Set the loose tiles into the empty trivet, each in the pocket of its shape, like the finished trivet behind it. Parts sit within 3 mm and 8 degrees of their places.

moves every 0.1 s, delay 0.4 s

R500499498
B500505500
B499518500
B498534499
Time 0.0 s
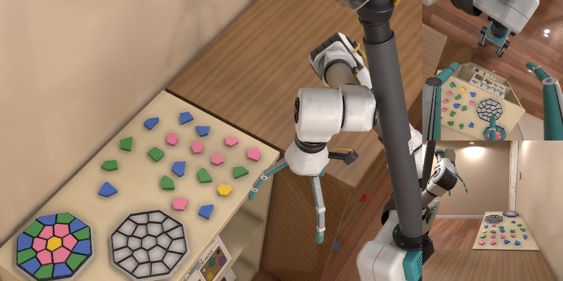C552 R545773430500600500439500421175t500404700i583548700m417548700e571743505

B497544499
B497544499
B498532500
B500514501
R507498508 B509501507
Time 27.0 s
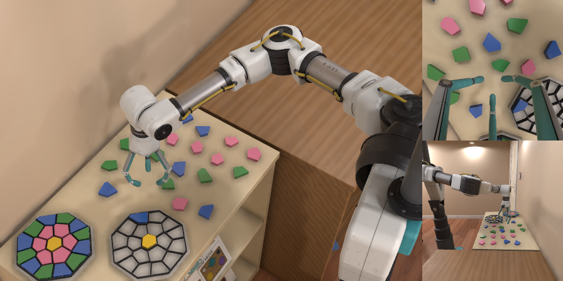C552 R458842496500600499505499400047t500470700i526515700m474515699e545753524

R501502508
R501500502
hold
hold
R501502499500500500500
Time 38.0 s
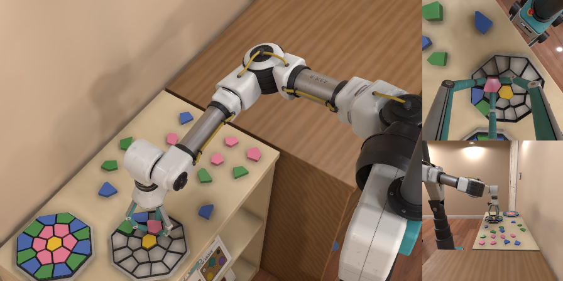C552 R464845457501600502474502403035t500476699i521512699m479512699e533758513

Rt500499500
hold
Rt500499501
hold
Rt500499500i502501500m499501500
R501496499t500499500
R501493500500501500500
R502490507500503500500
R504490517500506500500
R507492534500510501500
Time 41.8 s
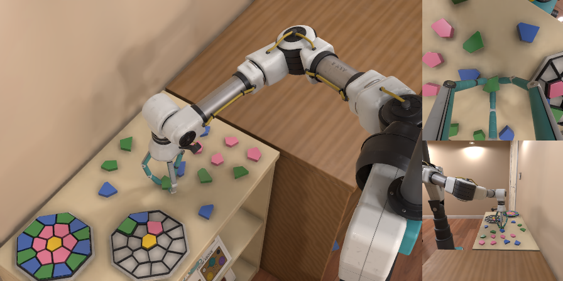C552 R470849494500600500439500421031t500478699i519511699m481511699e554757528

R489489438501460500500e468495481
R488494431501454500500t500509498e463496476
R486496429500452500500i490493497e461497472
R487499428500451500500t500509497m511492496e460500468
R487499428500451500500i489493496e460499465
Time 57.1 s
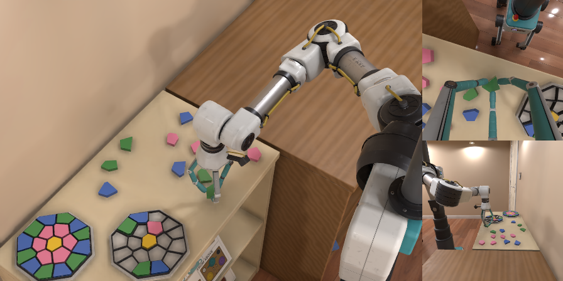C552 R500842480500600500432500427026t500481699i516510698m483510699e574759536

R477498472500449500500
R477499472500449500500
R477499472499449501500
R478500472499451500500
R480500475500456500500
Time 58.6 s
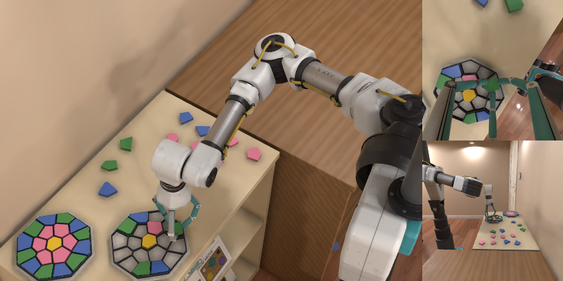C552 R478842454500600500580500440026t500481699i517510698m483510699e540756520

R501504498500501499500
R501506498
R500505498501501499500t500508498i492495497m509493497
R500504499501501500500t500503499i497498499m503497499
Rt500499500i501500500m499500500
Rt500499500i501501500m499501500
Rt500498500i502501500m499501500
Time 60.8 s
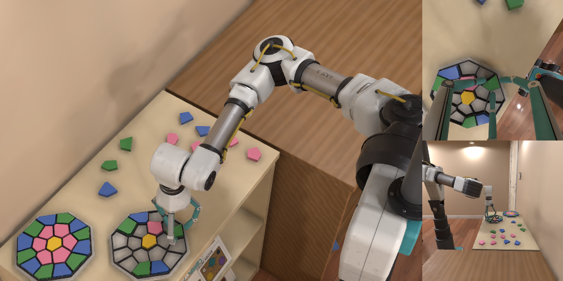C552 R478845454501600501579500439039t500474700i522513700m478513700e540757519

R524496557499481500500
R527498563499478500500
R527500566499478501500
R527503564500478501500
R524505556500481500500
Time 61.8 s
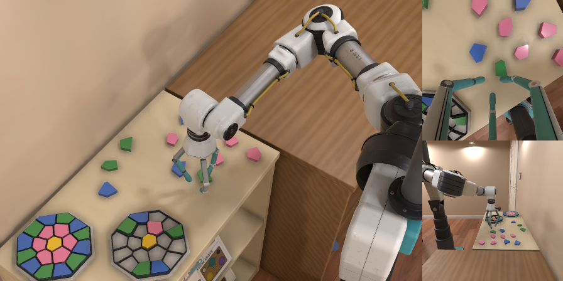C552 R493843493500600499598500479042t500472700i523513700m477514700e569749537

hold
hold
R500503499
R499507500
R499509500
R500508500t500504500i497499500m503498500
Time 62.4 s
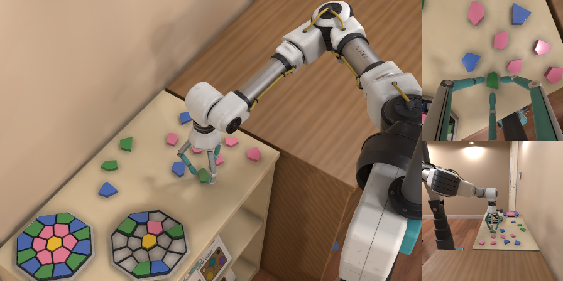C552 R496845500500600500599500487042t500472700i523513700m477514700e575747539

R500505499t500506500i495497500m505497500
Rt500506500
R500500498t500505500i495497500m505497500
Rt500504499i496498499m505497499
Rt500507497i490494496m510494496
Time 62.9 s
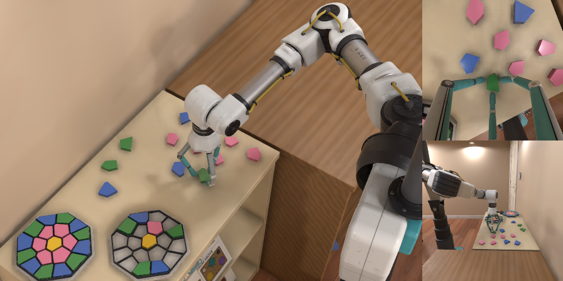C552 R496848500500600500599500487038t500475700i522513700m478513700e574748538

Rt500510496i487492495m512493495
hold
R500498499500501500500
R499492497500502500500i487492495m512494496
R496486494500504500500
R488480485500510500500
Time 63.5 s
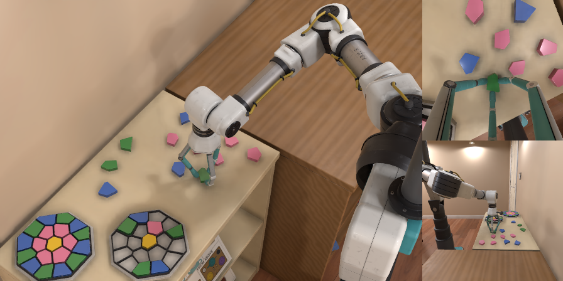C552 R496849500500600500599500487028t500480699i518511699m482510699e574749538

R479479474500518500500t500510497i486492495
R468483462500527500500
R459489453500533500500
R454494446500538500500e444510475
R452497444500540500500e441511469
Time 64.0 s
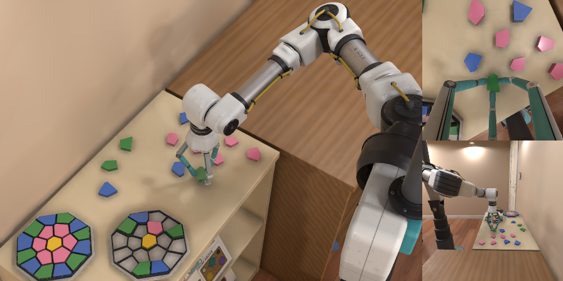C552 R493845497500600500598500480028t500480699i518511699m483510699e573748538

R451498443500541500500e443511465
R451499443500540500500e445513461
R451499443500540501500e447513457
R452499443500540501500t500509498i487490495m513494496e450512454
R452499444500541501500
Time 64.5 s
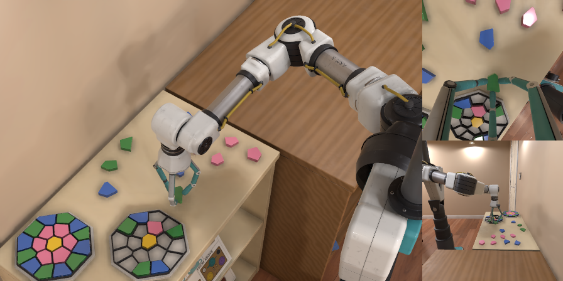C552 R475841476500600500575500434028t500480698i518511699m483510699e552751529

R454500446500539501500
R460503452500534500500
R468503461500528501500
R479503474500519501500i486492495m512494496
R488502485500511501500
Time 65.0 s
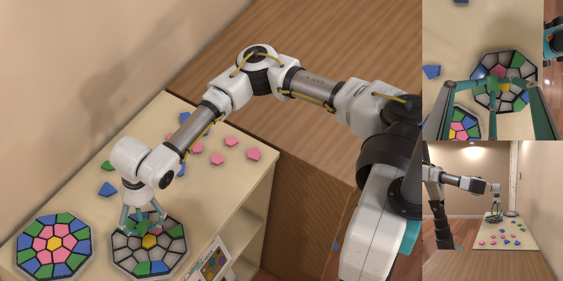C552 R454841452500600500524500403028t500480699i519510699m483510699e529756509

hold
hold
hold
hold
R501501498501501500500
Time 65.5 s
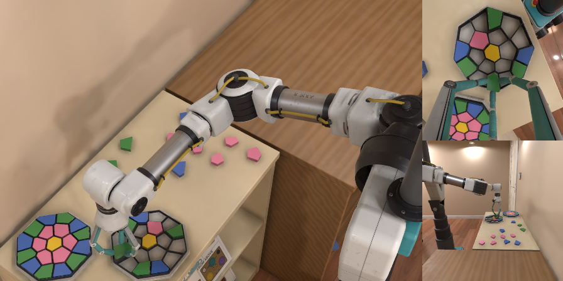C552 R443843439500600500491500400028t500480699i519510699m483510699e518760493

R501503498501502500500
R501504498501503500500
R501504498501502500500t500507498i489494496m509495497
Rt500502499i496498499m503498499
R500501498t500499500i501500500m499500500
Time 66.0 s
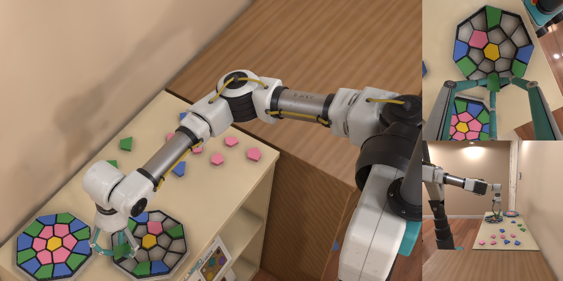C552 R443843438500600500490500401028t500480699i519510699m483510699e517760492

R500500499t500499500i501500500m499501500
Rt500498500i501501500m499501500
Rt500498500i501501500m499501500
Ri501501500m499501500
Rm498501500
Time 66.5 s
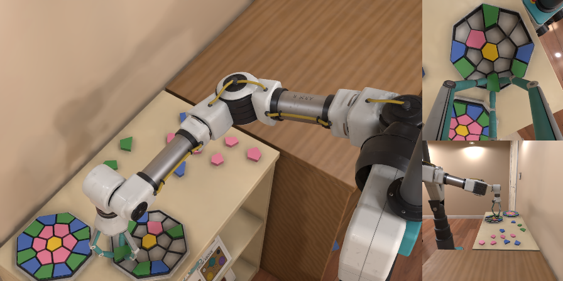C552 R443845438500600501488501401031t500478699i520511699m482511699e517761491

Rt500499500m498501500
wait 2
Rm499500500
Rt500497500i502502500m497501500
R501496499
R502493500i502501500
R506490505500498500500
R511490512500496500500
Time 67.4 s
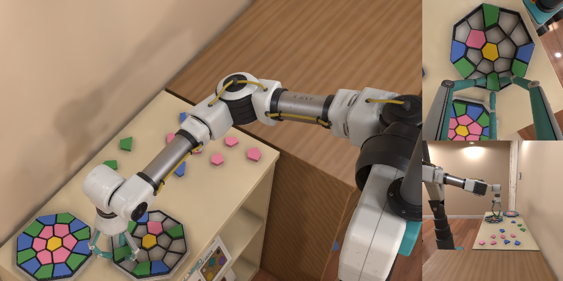C552 R443845438500600501488501401037t500475699i522512699m478513699e517761491

R521492524500492500500e517493529
R531494536500489500500e526493540
R540496546500486499500e536493548
R545498552500485499500e542494550
R547499554500484499500
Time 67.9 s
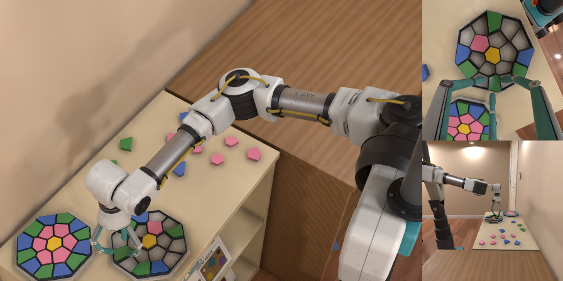C552 R445842441500600501491501400042t500473699i524514699m476514699e518760494

R547499555500484499500
R547499555500483499500
R547499555500483499500
R547499554500483500500
R547499554500484500500e559487532
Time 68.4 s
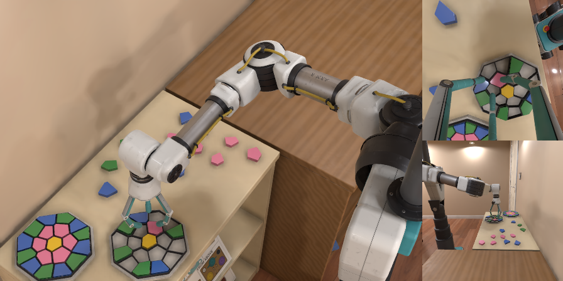C552 R462842462500600501512501401042t500473699i524514699m476514699e533757514

R548499555500484500500
R547499555500483499500
R547501554500483499500
R545503552500484499500
R539505545500487500500
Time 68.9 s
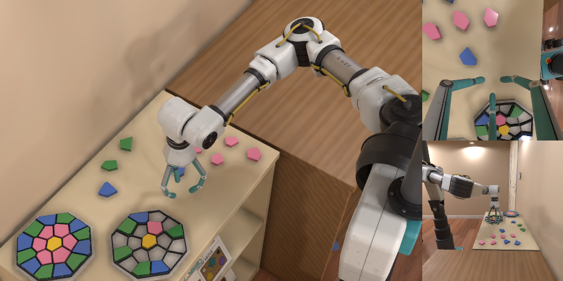C552 R482842487499600500536501407042t500473699i524514699m476514699e558753531

R532507536500489500500
R521507523501493500500
R512505513501496499500
R505502505
R502500501500499500500
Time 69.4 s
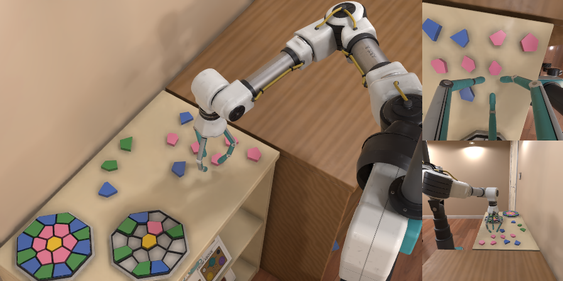C552 R501843510500600500557500418042t500473699i524514699m476514699e583748540

hold
hold
hold
R499503498
R499507498
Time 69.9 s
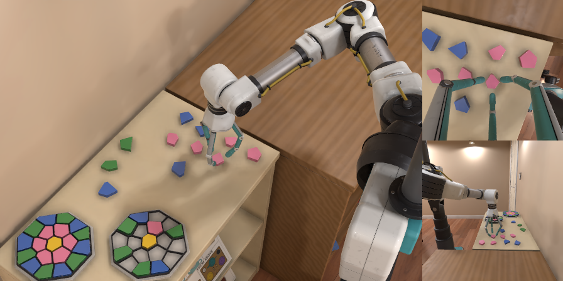C552 R505845515500600500561500421042t500473699i524514699m476514699e590748541

R499509498
R500508499t500502500i498499500m502499500
R500505499t500507500i496498500m504498500
R501503499t500504500i496498500
Rt500504500i496498500m504498500
Rt500504500i496498500m504498500
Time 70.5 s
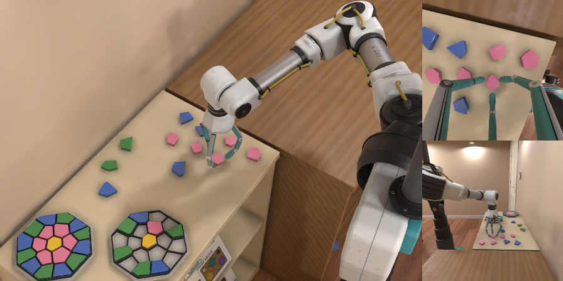C552 R505847515500600500561500421042t500473699i524514699m476514699e589749541

Ri496498500m504498500
Rt500502499i495497498m504498498
Rt500506498i490494497m509494497
R500498498t500510497i486492495m514492495
R498493497500499500500e497495501
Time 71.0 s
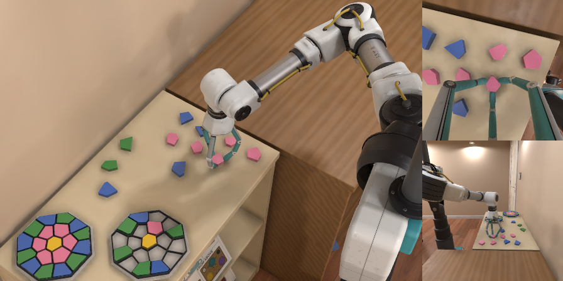C552 R505849515500600500561500421031t500479699i519511700m481511700e589750540

R495486493500497500500
R487480482501493500500t500509497
R478479470501488500500
R466483456500483499500
R458489447500479499500
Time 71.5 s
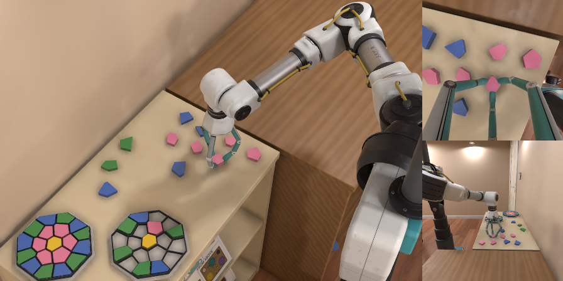C552 R504848514500600500562500421029t500480699i518510699m482510699e589749541

R453494441500476499500e438505483
R452497438500475500500e436506478
R452498438500475501500e437504474
R452499438500475501500
R452499438500475501500
